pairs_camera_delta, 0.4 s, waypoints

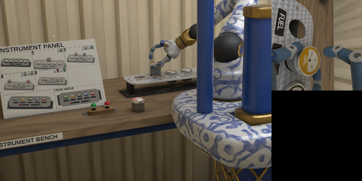R 85 -137 1997, -74 48 47, 5 -65 75, 51, tips 0 -38 147, 19 11 142, -34 20 147. Base. Camera 554, -4 -96 -28

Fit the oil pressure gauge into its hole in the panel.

position x=+1 y=+17 z=+5 rotation rx=+0.1 ry=+0.1 rz=+0.0 grip=-15 thumb thumb_x=+0 thumb_y=+13 thumb_z=-3 index index_x=+0 index_y=+0 index_z=+0 middle middle_x=+12 middle_y=-16 middle_z=-5 | base forward=+0 left=+0 turn_left=+0.0
